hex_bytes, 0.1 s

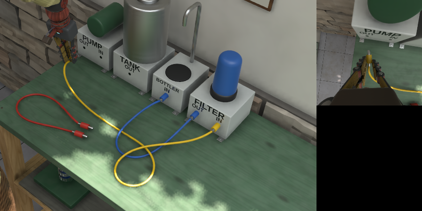R -240 1156 1379, 10 98 17, 90 -2 -44, 17. Camera 1229, 5 71 71, 100 -7 0

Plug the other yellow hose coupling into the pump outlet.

84E7C982D7EC809870FFF
